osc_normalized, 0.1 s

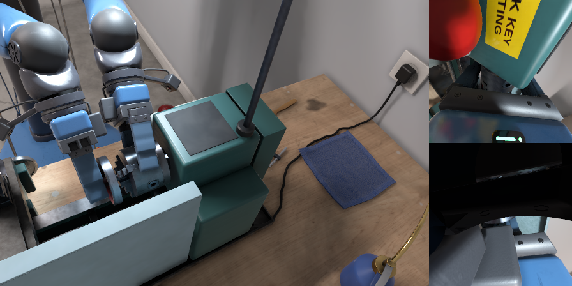R 756 -5 191, 73 3 -68, 68 0 73, 22. L 744 77 199, 82 -14 -56, 57 0 82, 81. Camera 1053 -46 682, -48 41 -78, 50 85 14

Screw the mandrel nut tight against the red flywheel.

[-0.011, -0.001, 0.012, 0.000, 0.000, 0.000, 0.52, 0.000, 0.000, 0.000, 0.000, 0.000, 0.000, -0.53]
